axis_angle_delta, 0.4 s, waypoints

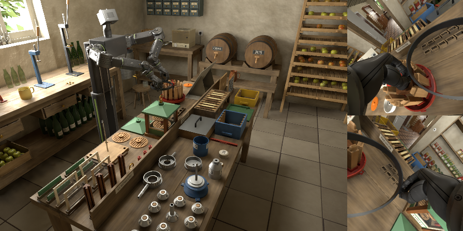R 574 -110 221, 1 0 -100, 98 21 1, 6, tips 11 31 104, 18 49 105, 4 49 105, -9 36 47, -18 35 43. L 524 82 222, 0 0 -100, -97 -26 0, 6, tips 11 -32 104, 16 -50 105, 6 -50 104, -9 -36 47, -18 -35 43. Base. Camera 1452 -1573 907, -40 78 -47, 89 45 -2

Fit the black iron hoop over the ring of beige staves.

right position: -0.7 8.6 0.8; rotation: -0.02 0.02 -1.00 7.5; gripper: 0.0; thumb: 0.7 3.6 -2.2; index: -0.2 -2.1 -1.0; middle: 0.0 -1.8 -1.0; ring: 0.0 -0.1 0.0; little: 0.0 0.0 0.0
left position: 1.8 9.1 0.8; rotation: 0.02 0.01 -1.00 7.2; gripper: 0.0; thumb: 0.7 -3.5 -2.1; index: 0.1 1.7 -0.9; middle: -0.2 1.7 -0.9; ring: 0.0 0.0 0.0; little: 0.0 0.0 0.0
base: 0.0 0.0 0.0
